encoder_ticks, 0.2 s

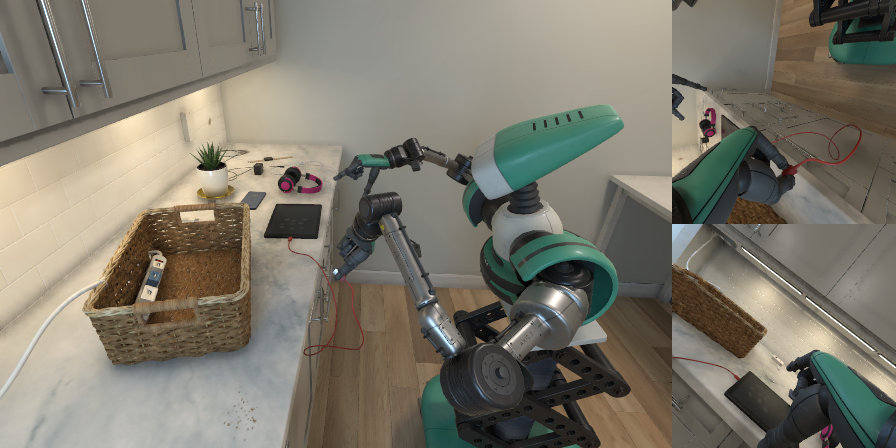R joints 22 85 19 137 62 -52 42, 521 -235 1056, 57 14 -81, 78 22 58, 69, tips 15 -10 124, 15 104 124, 6 44 74, -10 40 66, -21 39 60. L joints 93 49 -47 112 91 -92 -64, 527 147 996, 59 14 -79, 28 89 37, 0, tips 15 -38 124, 16 -54 126, 7 -45 63, -10 -43 56, -22 -42 51. Torso joints 137. Base. Camera 488 844 1494, 6 -88 -47, -100 -8 1
2303,3011,2268,3611,2755,1460,2524,69,15,-10,124,15,104,124,6,44,74,-10,40,66,-21,39,60,3101,2608,1511,3322,3080,996,1321,0,15,-38,124,16,-54,126,7,-45,63,-10,-43,56,-22,-42,51,137,0,0,2048

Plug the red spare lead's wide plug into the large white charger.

2304,3012,2269,3611,2756,1459,2524,69,15,-11,124,15,103,125,6,44,74,-10,40,66,-21,39,60,3129,2607,1486,3345,3059,990,1256,0,18,-59,115,21,-30,115,7,-45,63,-10,-42,56,-21,-42,51,137,0,0,2048
